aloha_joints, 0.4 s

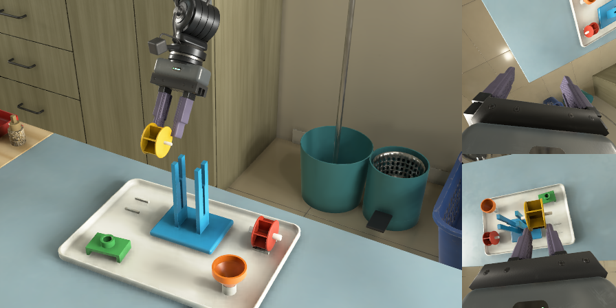R joints -34 59 -15 112 -4 -30 -121, 354 -387 185, 60 4 -80, 7 -100 0, 31. L joints -6 4 -15 118 49 -111 116, 373 174 280, 5 -26 -96, -56 -80 19, 94. Torso joints 703. Camera 1169 204 786, -73 -41 -55, -49 87 0
[-0.100, 0.070, -0.267, 2.060, 0.858, -1.942, 2.018, 1.00, -0.585, 1.038, -0.257, 1.952, -0.075, -0.515, -2.105, 0.33, 0.703]

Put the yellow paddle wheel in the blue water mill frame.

[-0.100, 0.070, -0.268, 2.059, 0.858, -1.940, 2.018, 1.00, -0.523, 0.929, -0.327, 2.053, -0.028, -0.672, -2.211, 0.00, 0.703]
